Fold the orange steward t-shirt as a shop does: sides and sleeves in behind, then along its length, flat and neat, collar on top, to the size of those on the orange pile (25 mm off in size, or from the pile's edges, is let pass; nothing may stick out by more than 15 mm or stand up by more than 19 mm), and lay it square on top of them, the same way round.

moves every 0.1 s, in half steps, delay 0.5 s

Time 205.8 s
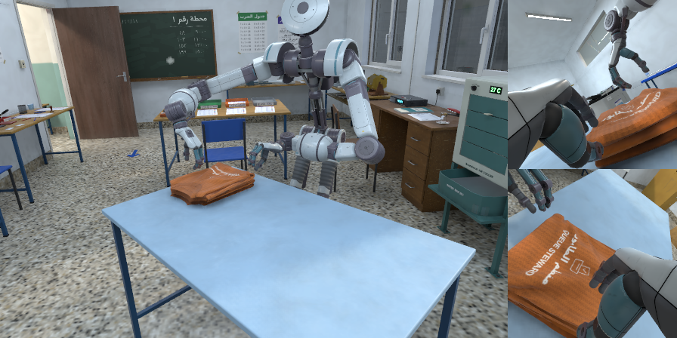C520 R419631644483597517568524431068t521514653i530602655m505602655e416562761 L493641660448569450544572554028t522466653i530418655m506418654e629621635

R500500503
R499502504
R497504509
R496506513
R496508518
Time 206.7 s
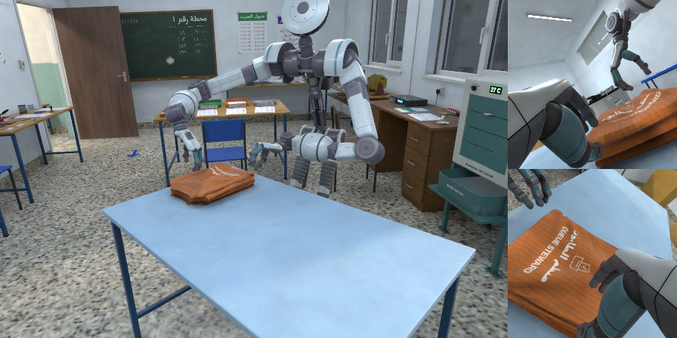C520 R418632646483597517567524430068t521514653i530602655m505602655e416562763 L493641660448569450544572554028t522466653i530418655m506418654e629621635

R492516526
R491518521
R490520519
R493520516
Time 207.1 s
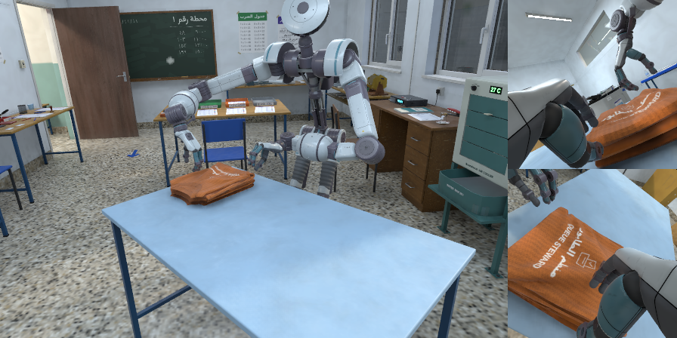C520 R417635651483597517567524430068t521514653i530602655m505602655e416562768 L493641660448569450544572554028t522466653i530418655m506418654e629621635

R493520513
R492516511
R493512513
R493506513
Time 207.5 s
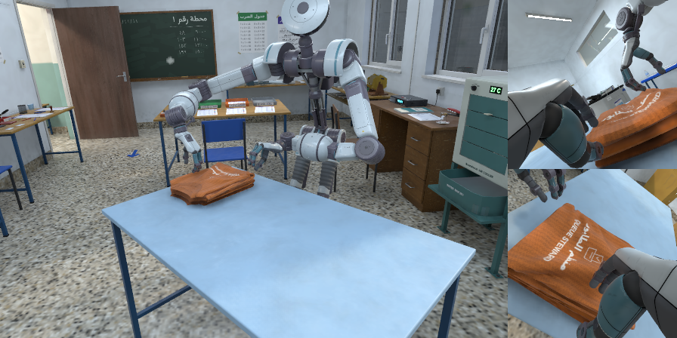C520 R415638655483597517567524430068t521514653i530602655m505602655e416562772 L493641660447569450544572554028t522466653i530418655m506418654e629621635

R493504513
R492502511
R492502509
R492500506
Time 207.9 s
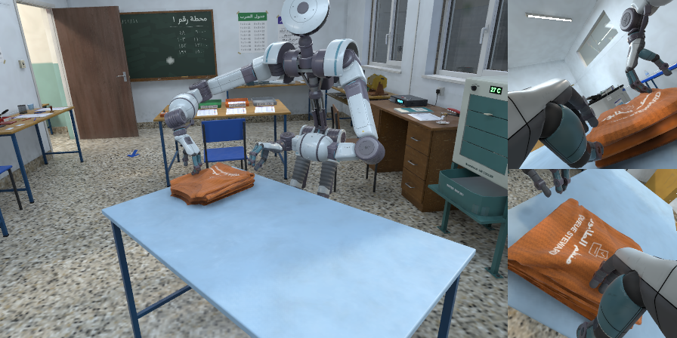C520 R414642658483597517567524430068t521514653i530602655m505602655e416563773 L493641660448569450544572554028t522466653i530418655m506418654e629621635

R493502504
R494500506
R496500504
hold
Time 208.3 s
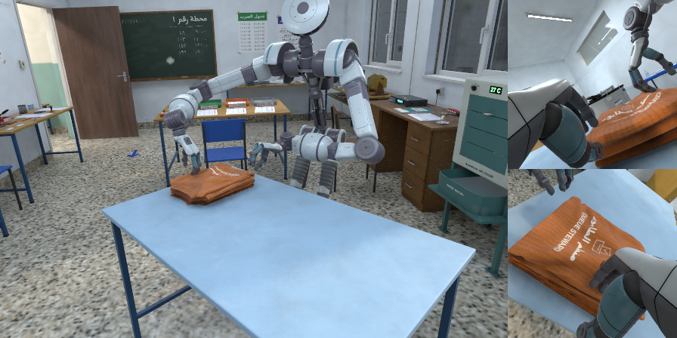C520 R412642660483597517567524430068t521514653i530602655m505602655e416563775 L493641660448569450544572554028t522466653i530418655m506418654e629621635

hold
hold
hold
hold
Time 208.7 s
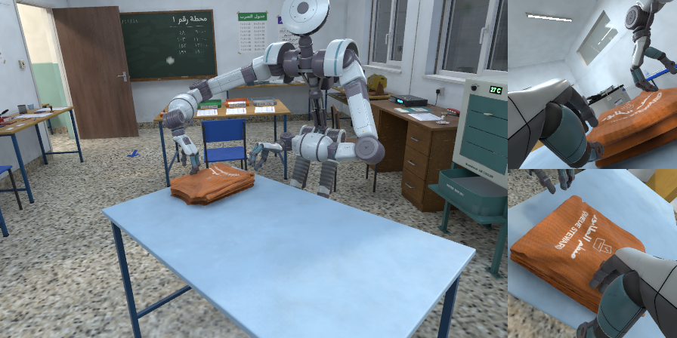C520 R411642661483597517567524430068t521514653i530602655m505602655e416563776 L493641660448569450544572554028t522466653i530418655m506418654e629621635

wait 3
R499502501
R497502503
R496504504
hold
R497504503
R497502503
R496500504
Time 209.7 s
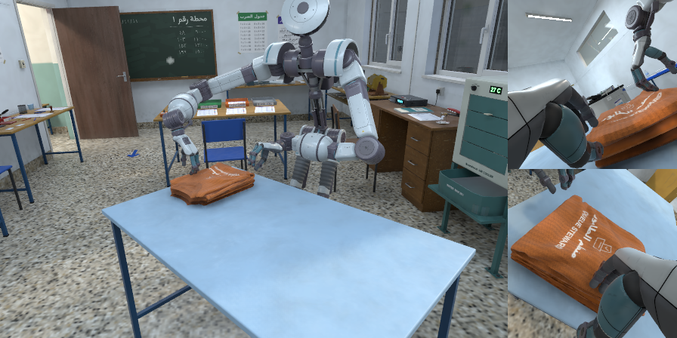C520 R411643662483597517567524430068t521514653i530602655m505602655e416563776 L493641660448569450544572554028t522466653i530418655m506418654e629621635

R499494504
R499488504
R501484504
R501480504
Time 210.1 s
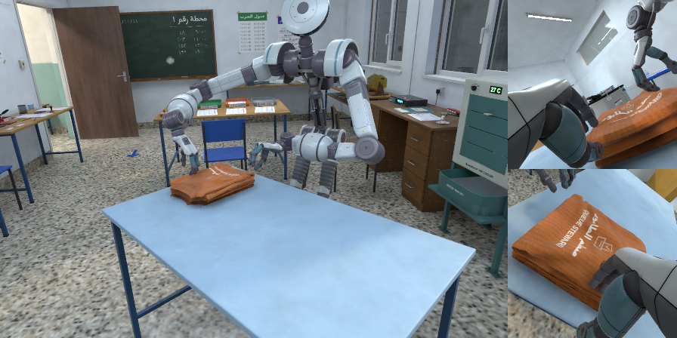C520 R410643662483597517567524430068t521514653i530602655m505602655e416563777 L493641660448569450544572554028t522466653i530418655m506418654e629621635

R503480506
R504480504
R511484505
R520484505
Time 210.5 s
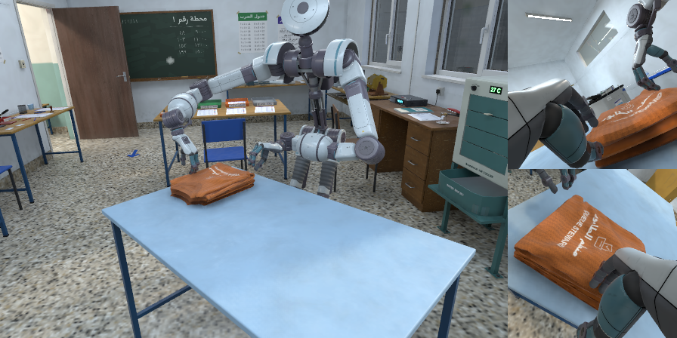C520 R410641663483597517567524430068t521514653i530602655m505602655e416562778 L493641660448569450544572554028t522466653i530418655m506418654e629621635

R530486506e496486510
R537484508
R543486510
R545488510
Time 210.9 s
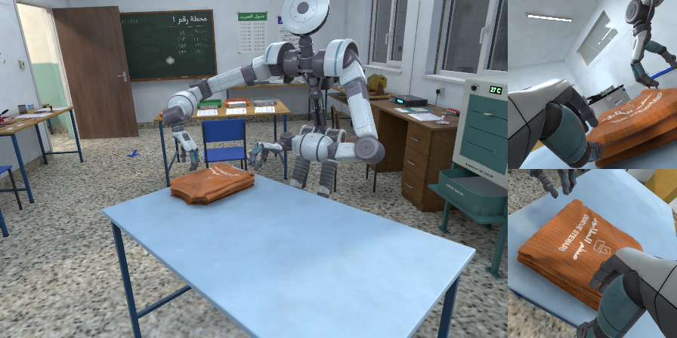C520 R411637664483597517567524430068t521514653i530602655m505602655e416561779 L493641660448569450544572554028t522466653i530418655m506418654e629621635

R545494510
R543498510
R541502512
R543504513
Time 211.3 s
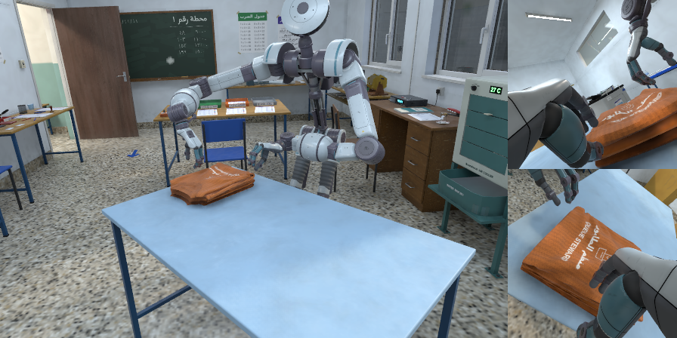C520 R418634665483597517567524430068t521514653i530602655m505602655e415559782 L493641660448569450544572554028t522466653i530418655m506418654e629621635

R544508515
R543510513
R536512512
R526512508
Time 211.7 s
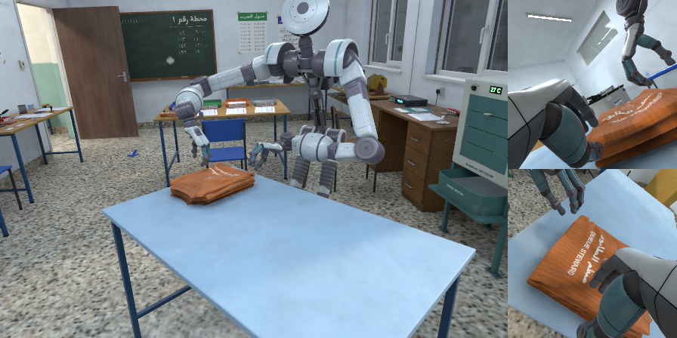C520 R428634668483597517567524430068t521514653i530602655m505602655e415559785 L493641660448569450544572554028t522466653i530418655m506418654e629621635

R514514508
R506514506
R499516507
R496518507
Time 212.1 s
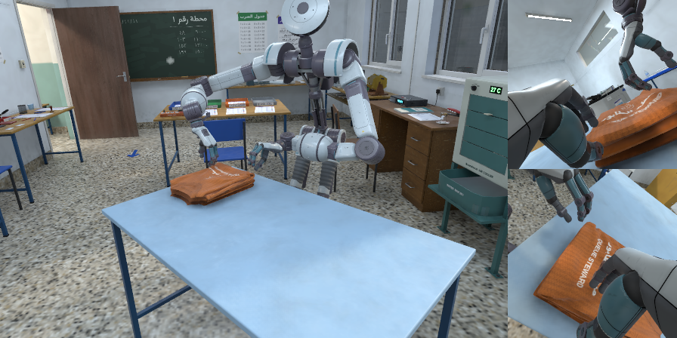C520 R436636670483597517567524430068t521514653i530602655m505602655e416559787 L493641660448569450544572554028t522466653i530418655m506418654e629621635

R495518511
R493518513
R493514513
R493512513
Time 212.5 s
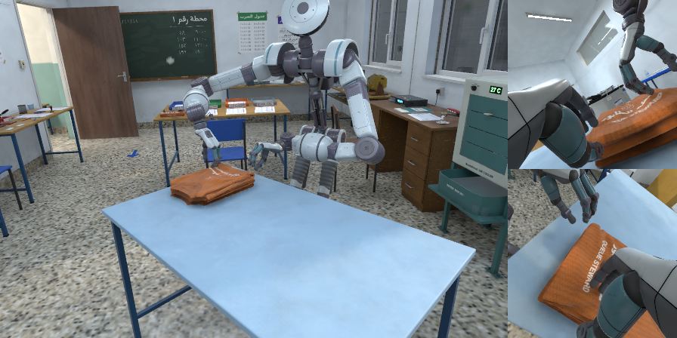C520 R437638671483597517567524430068t521514653i530602655m505602655e416560788 L493641660448569450544572554028t522466653i530418655m506418654e629621635

R495508511
R493506510
R495504509
R493502510
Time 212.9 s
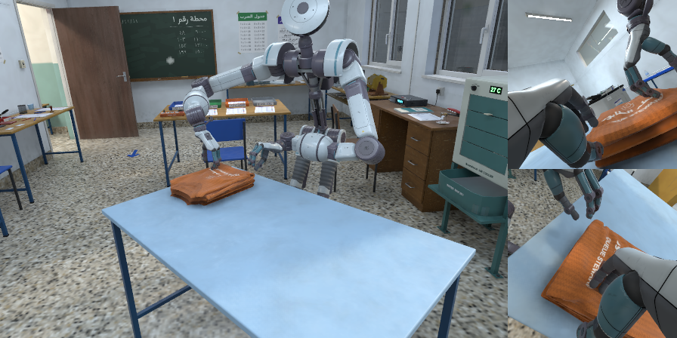C520 R436642674483597517567524430068t521514653i530602655m505602655e417561790 L493641660448569450544572554028t522466653i530418655m506418654e629621635

R493502510m501500500
R490502510
R489502509
R489502509
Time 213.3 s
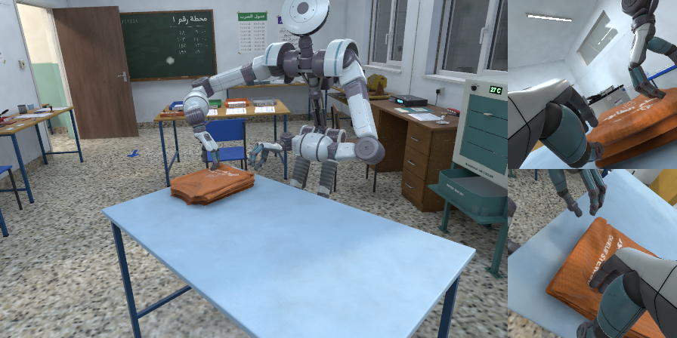C520 R434643676483597517567524430068t521514653i530602655m505603655e417561792 L493641660448569450544572554028t522466653i530418655m506418654e629621635

R490502507m500499500e499490504
R493502507
hold
R497500503m499499500
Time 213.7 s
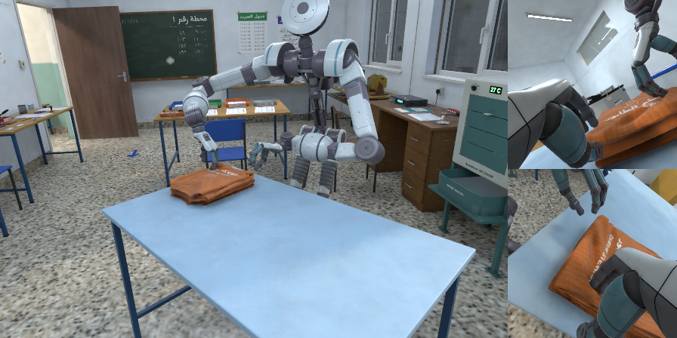C520 R433643678483597517567524430069t521513653i530602655m506603655e417560794 L493641660448569450544572554028t522466653i530418655m506418654e629621635

hold
hold
hold
Ri500499499
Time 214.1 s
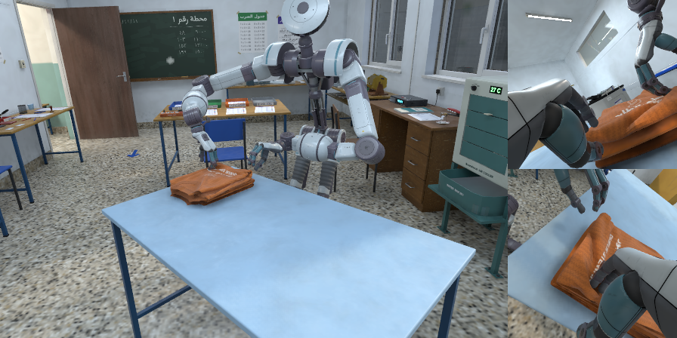C520 R431644679483597517567524430069t521513653i530603655m506603655e417559795 L493641660448569450544572554028t522466653i530418655m506418654e629621635

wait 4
Ri500500501
hold
Rm501499500 Lt500503500i500497500m500497500
R500502500m501499499 L500498500t500506500i500494500m500493500
L500494500t500509500i500491500m500490500
L500490500500500497500t500511500i500489500m500489500
L500486500501500496500t500511500i500489500m500489500
L499480499503500494500t500512500i500489500m500489500
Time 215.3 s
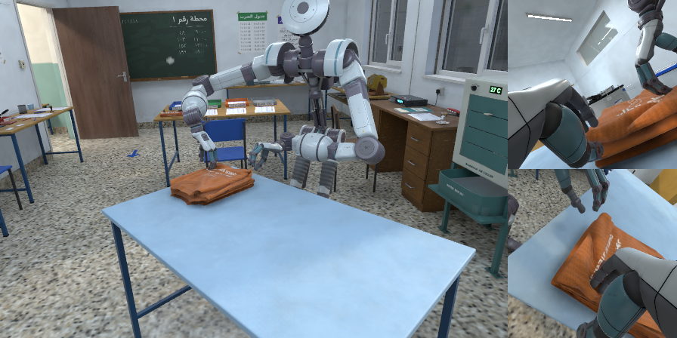C520 R431644679483597517567524430069t521513653i530602655m506602655e417559795 L493641660448569450544572554031t522468653i530416655m506417654e629621635

Rm500500501 L497474497503500494500t500511500i500489500m500489500e490492487
Rm499500501 L497468494504502493500t500511500i500489500m500489500e486490483
L497464494504502490500t500511500i500489500m500489500e484490482
R500500500 L494464492507500487500t500512500i500489500m500489500e481490485
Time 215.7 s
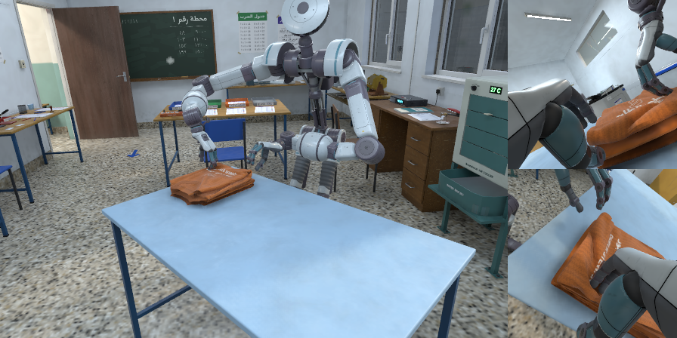C520 R431644679483597517567524430068t521513653i530602655m506602654e417559795 L493639660449570450545571554054t521479653i530405655m506405654e629620634

Ri500500499 L491464489508500486500t500512500i500489500m500490500
L487470485510502484500t500511500i500490500m500490500
L484476479512504484500t500511499i499491500m500489500
Ri500500501 L472478468514506483500t500510499i500491499m500489500
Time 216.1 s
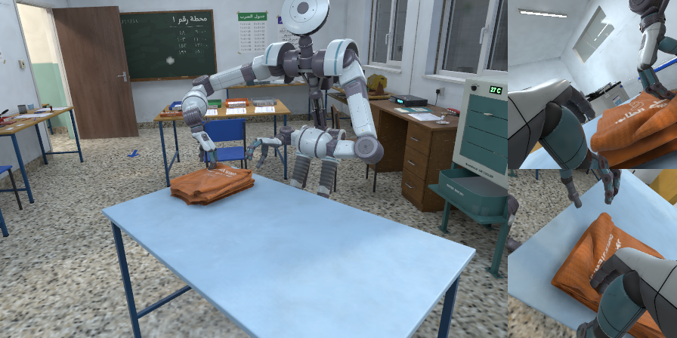C520 R431644679483597517567524430069t521513653i530602655m506602655e417559795 L493633659452574452549567555082t521492653i530391655m506390654e627619632

Ri500500501 L462480458515506484500e470468462
L452482449515506484500i500497499e464462460
Rm501500500 L445484442518506484500e461460460
L441486438518506484500e460460464
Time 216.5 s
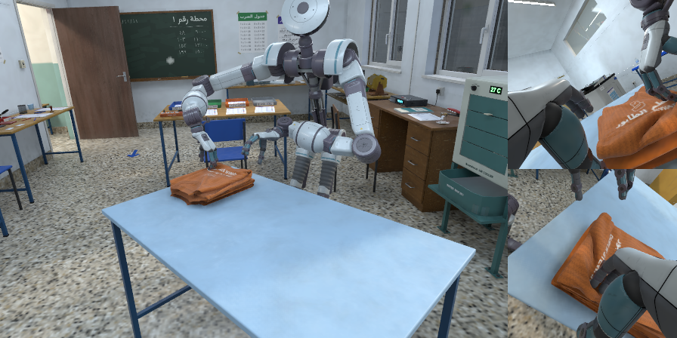C520 R431644679483597517567524430069t521513653i530603654m505602655e417559795 L490627656461582459557557559114t521509653i530375655m506375654e622616628

L441490438517506483500e458462465
L442492439517508483500e457462470
L444494443517506486500e458466474
L449498449514506488500e461470480
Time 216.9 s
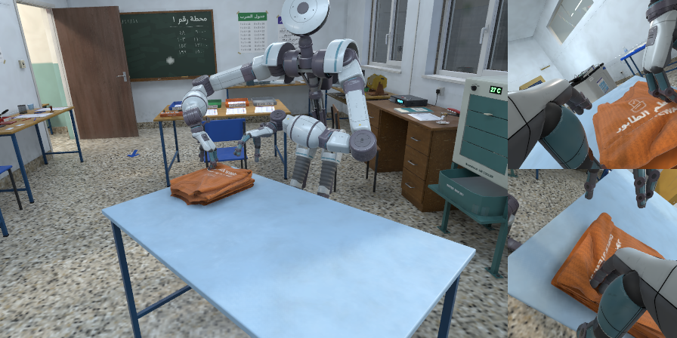C520 R431644679483597517567524430069t521513653i530603655m506602655e417559795 L482625648468590469565545562119t521514652i530371654m506370654e615609621

L454504453511504488500e464474485
Rm499500500 L455508454510504490500e466478489
L454514456510504490500
L455522457510506490500
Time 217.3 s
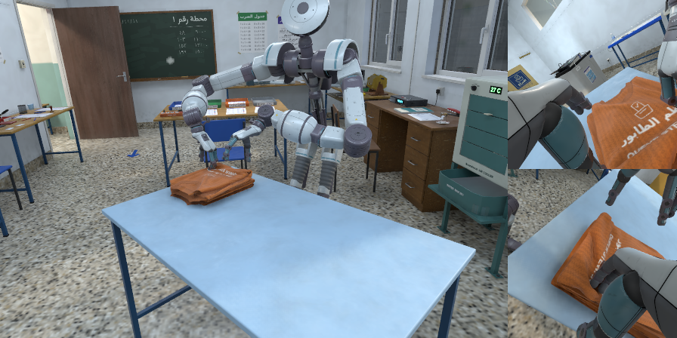C520 R431644679483597517567524430069t521513653i530603655m506602655e417559795 L469623635479596482573527563119t521514652i530371654m506370654e606602615

Rm500500499 L455524457508506491500
L457526458508504491500
L460530461507504490500e463486498
L464530465507504490500e465486499
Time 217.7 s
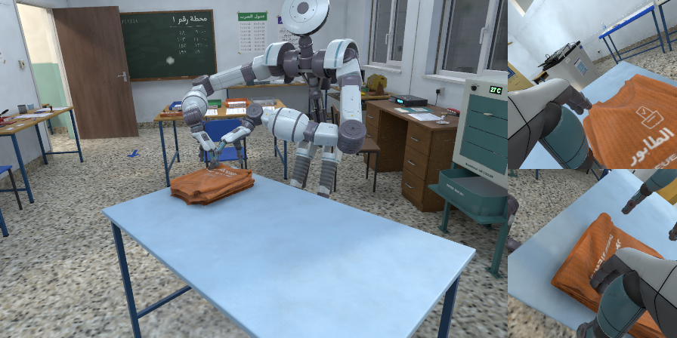C520 R431644679483597517567524430069t521513653i530603655m505602655e417559795 L461626626488599490577516562119t521514652i530371654m506370654e599597612

L468526470507504493500e469488501
Rm500500501 L475526476506502494500e475494503
L480520481503502497500
Rm500499501 L486516486503500497500
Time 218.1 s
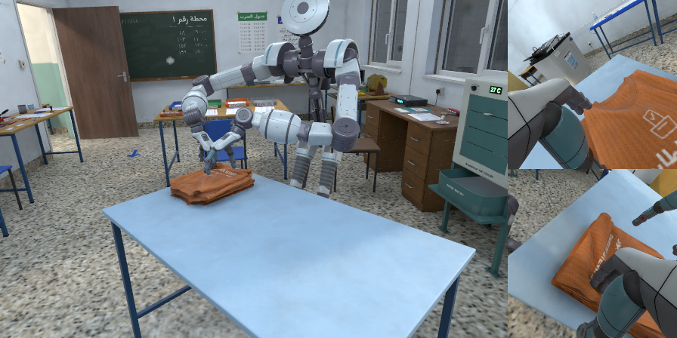C520 R431644679483597517567524430069t521513653i530603655m506603654e417559795 L452631619495600495580507560119t521514652i530371654m506370654e591594612

L489510492
L493506496501500499500
L496504496
hold
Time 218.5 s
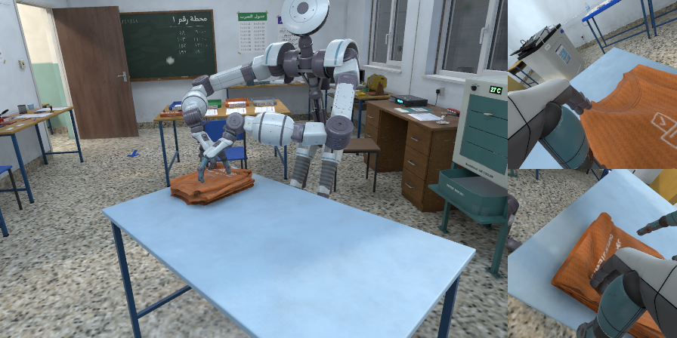C520 R431644679483597517567524430069t521513653i530603655m506603655e417559795 L447636614499600499581501558119t521514652i530371654m506370654e585592612

hold
Rm501500499
hold
hold
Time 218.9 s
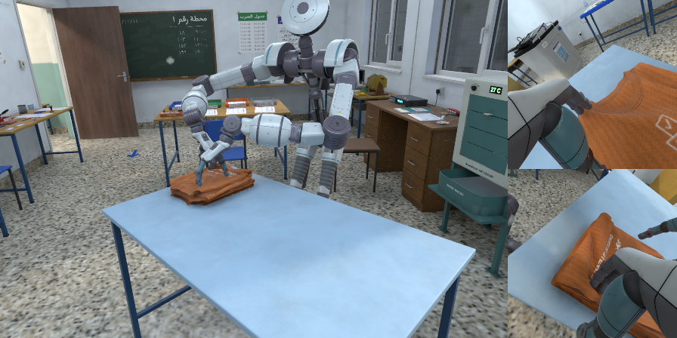C520 R431644679483597517567524430069t521513653i530603655m506602655e417559795 L446637613500600500581500558119t521514652i530371654m506370654e583592613

hold
hold
Rm499499500
hold
hold
Rm500500501
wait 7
Rm500499499
hold
hold
hold
hold
hold
hold
Rm500501500
hold
hold
hold
hold
hold
L501502501
L501504501
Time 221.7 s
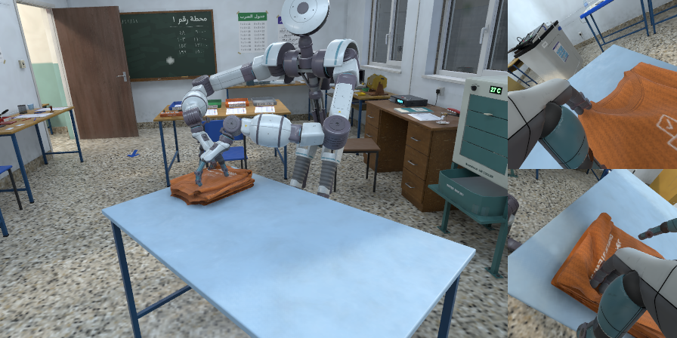C520 R431644679483597517567524430069t521513653i530603655m506603654e417559795 L446637613500600500581500558119t521514652i530371654m506370654e583592613

L501508501
L503508500500498500500
L504510501
L504510501500498500500
L503512500500498500500
L501512501
L501512501500498500500
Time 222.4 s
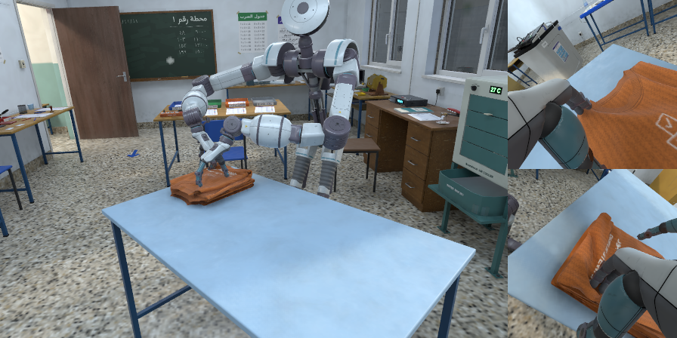C520 R431644679483597517567524430069t521513653i530603655m506603654e417559795 L446639613500600500581500559119t521514652i530371654m506370654e584593613

L503512500500498500500
L503512497
L503512497500498500500
L503510497
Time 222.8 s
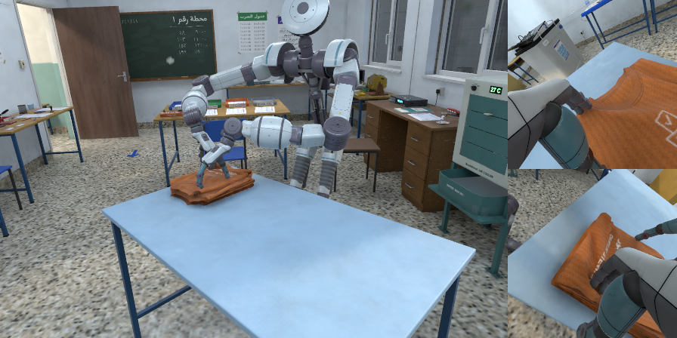C520 R431644679483597517567524430069t521513653i530603655m506603654e417559795 L447641613500600500580500560119t521514652i530371654m506370654e584594614

L503508497500498500500
L503504497
R501500499 L503502497500498500500
R503500497 L504502496
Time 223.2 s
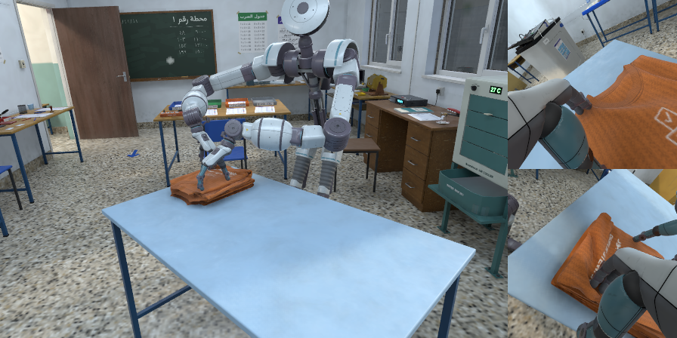C520 R431644679483597517567524430069t521513653i530603655m506603654e417559795 L447643613500600500579500561119t521514652i530371654m506370654e585595615

R504500496 L504502496500498500500
R504500496 L506502494500498500500
R504500496 L506500494500498500500
R504500496 L504500493500498500500
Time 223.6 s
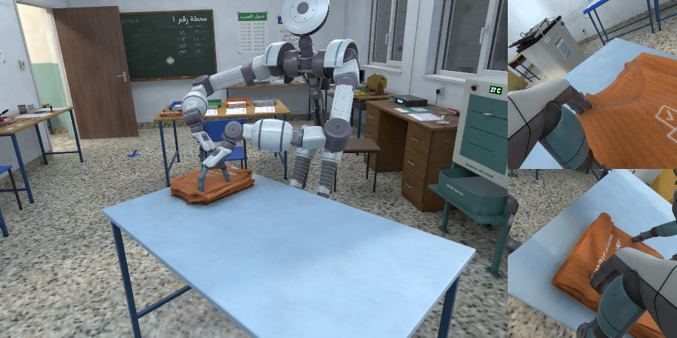C520 R431644679483597517567524430069t521513653i530603655m506603654e417559795 L448644612500600500579500562119t521514652i530371654m506370654e585596615

R504500496 L504500496500498500500
R503500497 L506500494
R503500497 L506500494500498500500
R503498497 L503500494
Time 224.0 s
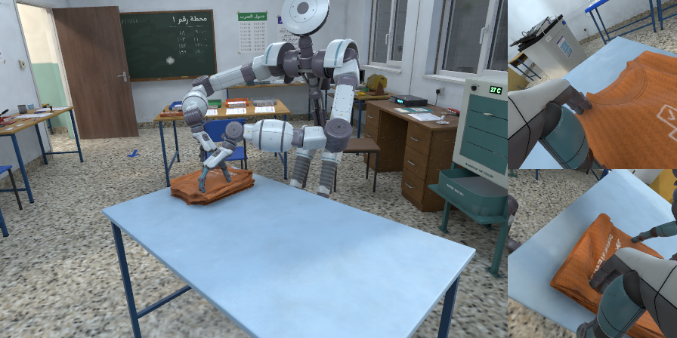C520 R432644678483597517567524430069t521513653i530603655m506603654e417559794 L449645611500600500578500563119t521514652i530371654m506370654e586596615

hold
R501500499 L501502499
hold
hold
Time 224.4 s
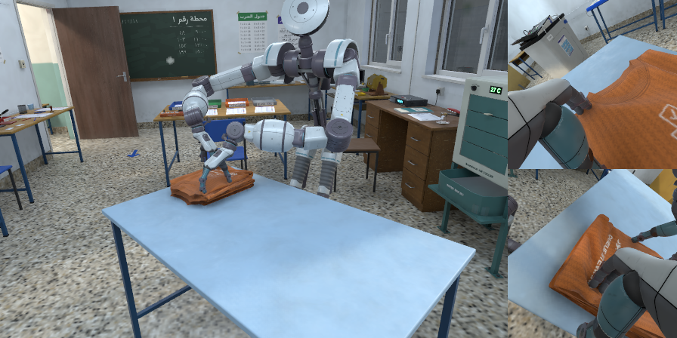C520 R433644678483597517567524430069t521513653i530603655m506603654e417559793 L450645610500600500577500564119t521514652i530371654m506370654e587596614

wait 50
L501502499
L501502499499498501500e503496497
L503504497
L503502497
R501500499
R503500497 L503502497
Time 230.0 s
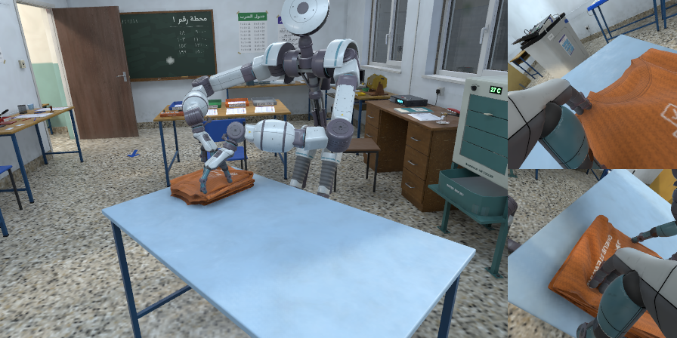C520 R433643677483597517567524430069t521513653i530603655m506603654e417560793 L450645610500600500577500564119t521514652i530371654m506370654e587596614

L504500496499498501500
R503500497 L506502494
R504498496 L504500496
R504498496 L504500496
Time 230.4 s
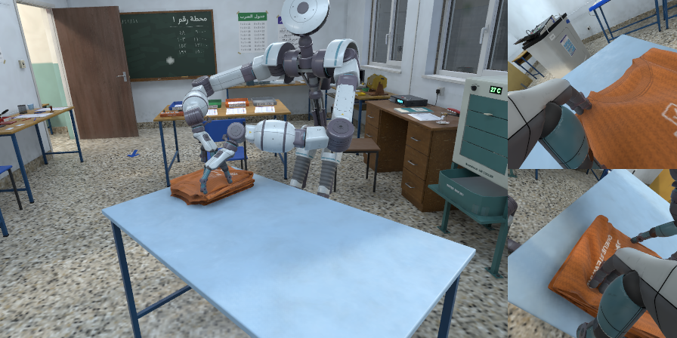C520 R433644677483597517567524430069t521513653i530603655m506603654e417560793 L451645609499600500576501565119t521514652i530371654m506370654e588596614

R504500496 L506500494
R503500497 L506502494
R503500497 L506502494
R503500497 L503500494500498500500
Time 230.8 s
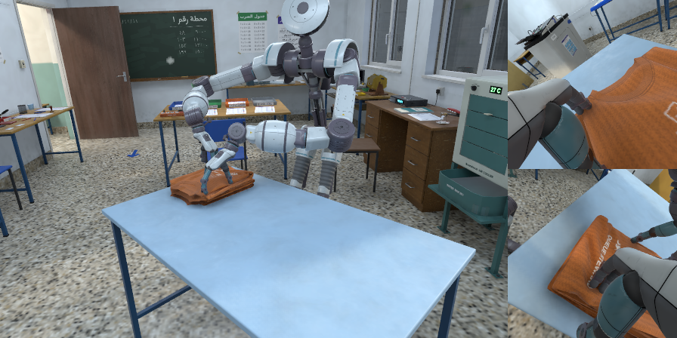C520 R434643677483597517567524430069t521513653i530603655m506603654e417560792 L451645608498600499576502565119t521514652i530371654m506370654e589596614

R503500497
L501500499
hold
hold
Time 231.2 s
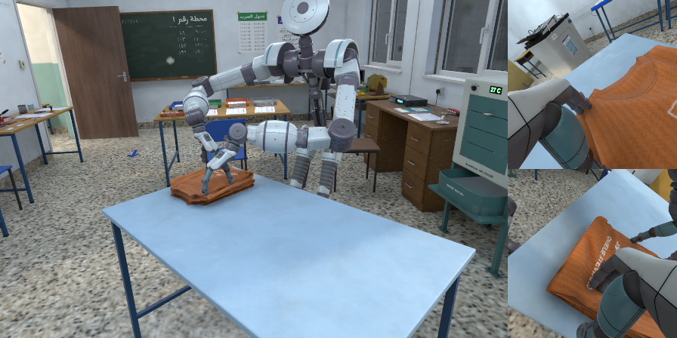C520 R434643676483597517567524430069t521513653i530603655m506603654e417560792 L452646607499600499576502565119t521514652i530371654m506370654e590596614

hold
hold
hold
hold
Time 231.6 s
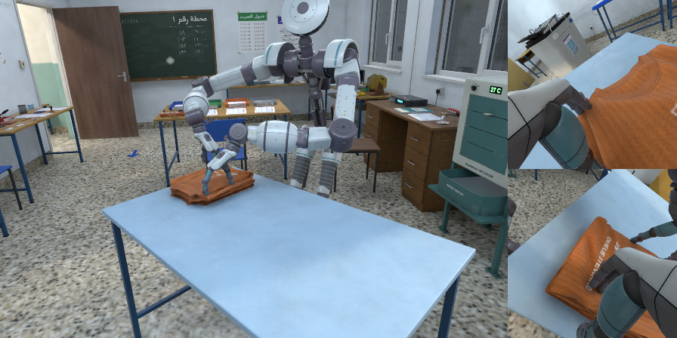C520 R435643675483597517567524430069t521513653i530603655m506603654e417560791 L453646607499600499575502566119t521514652i530371654m506370654e591596614

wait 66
R500498500 L500498500
R500492500 L500496500
R500484500 L500492500
R500480500 L500490500
R499478501 L499488501
R497480500 L497488503500502500500
R496482501 L497488503
R496486501 L497490503
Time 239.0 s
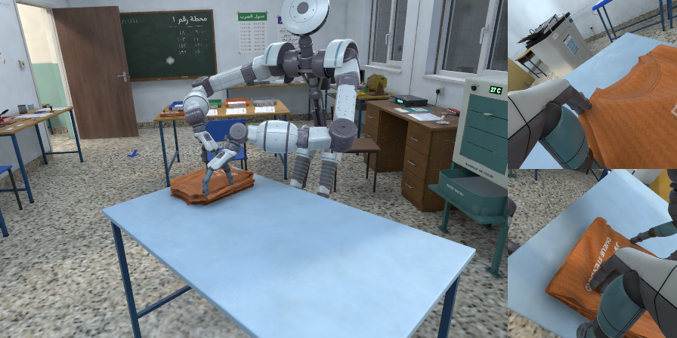C520 R435642675483597517567524430069t521513653i530603655m506603654e417560792 L453645607499600499575502566119t521514652i530371654m506370654e591596613

R492488506 L497494506
R489490509 L496496507
R483492512 L495498509
R482494513 L492498509500498500500
